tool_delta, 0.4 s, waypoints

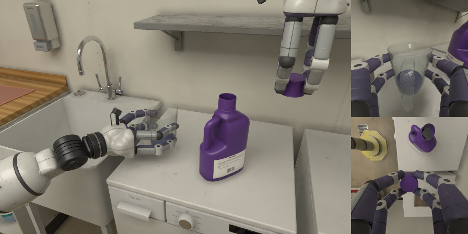R 275 220 555, 0 100 0, 36 0 93, 27, tips 30 -27 234, 29 26 234, -29 19 233, -29 -20 233. L -65 498 818, 79 11 60, 60 0 -80, 106, tips 30 66 234, 29 -66 234, -29 -63 235, -29 63 234. Camera 597, -1 49 87, 100 2 0

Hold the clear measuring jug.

R500500499500500500485t497524490i509464483m507481492r509521491 L483500503502500500485t500486499i498521498m498521497r498479497
